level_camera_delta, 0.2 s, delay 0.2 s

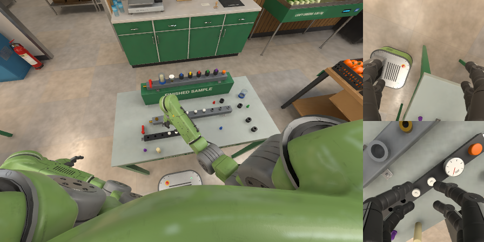R -54 716 342, 1 100 1, 90 -1 -45, 31, tips 18 -24 147, 18 23 147, -18 24 147, -18 -24 147. L -521 671 60, 0 100 0, -50 0 87, 126, tips 18 74 147, 18 -74 147, -18 -74 147, -18 74 147. Base. Head -10 62. Camera 1639, 0 88 47, 100 0 0

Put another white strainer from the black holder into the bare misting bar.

R460521469499516501501t500501500i500500500m500500500r500500500 L500500500 B500500500 E500500
